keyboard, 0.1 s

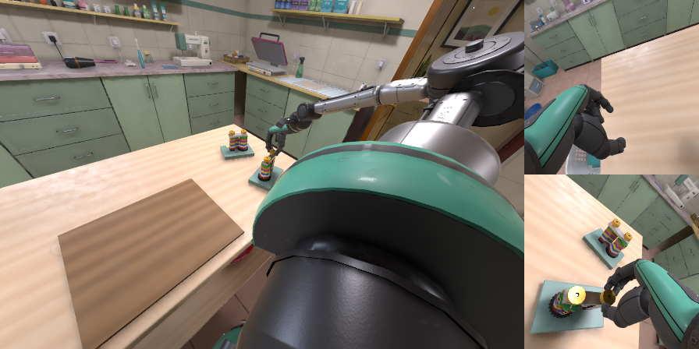R 93 369 606, 0 100 -1, -63 1 78, 19, tips 14 30 124, 24 65 125, 6 63 124, -10 41 58, -21 40 52. L -575 293 -112, 12 97 22, 87 0 -49, 31, tips 15 -15 124, 15 -79 125, 6 -44 74, -10 -40 66, -21 -39 60. Base. Head -61 36. Camera 1294, 8 63 77, 99 -12 0

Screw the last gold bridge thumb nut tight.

R> e5 x15 ring 0 1 -1
